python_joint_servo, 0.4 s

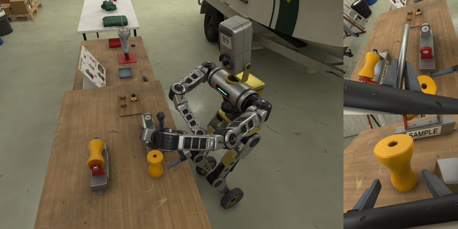R joints 89 -16 -107 74 -151 87 107, 539 140 75, 90 -8 -43, -9 -100 -1, 86. L joints 90 17 -34 33 -84 97 -99, 619 121 278, 8 -84 -53, -83 23 -50, 15. Torso joints 352. Base. Camera 845 754 961, -36 -66 -65, -88 48 1
right.servo_j([1.548, -0.285, -1.866, 1.285, -2.635, 1.524, 1.872])
right.gripper.move(0.086)
left.servo_j([1.568, 0.295, -0.588, 0.584, -1.466, 1.698, -1.723])
left.gripper.move(0.015)
torso.move(0.352)
base.move(0.000, 0.000, 0.000)

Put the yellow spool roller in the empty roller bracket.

right.servo_j([1.503, -0.304, -1.888, 1.062, -2.653, 1.343, 1.800])
left.servo_j([1.568, 0.296, -0.587, 0.585, -1.464, 1.698, -1.722])
left.gripper.move(0.000)
